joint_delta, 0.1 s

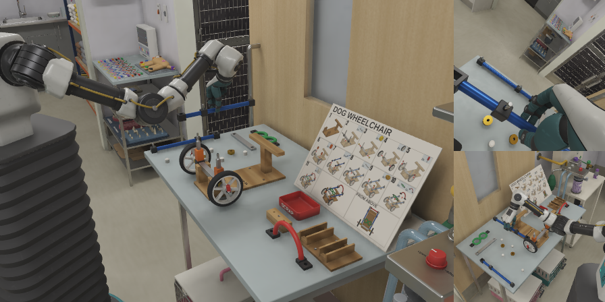R joints 48 32 72 61 -104 -57, 554 -379 217, 0 1 -100, 50 87 1, 11, tips 15 34 124, 24 59 125, 6 60 125, -10 42 56, -22 42 51. Torso joints 436. Base. Camera -646 -1269 734, 74 53 -42, 56 -83 -5

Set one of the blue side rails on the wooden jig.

R499555448537507443489t502516494i499491497m500491496r500500500l501499501 B500500500
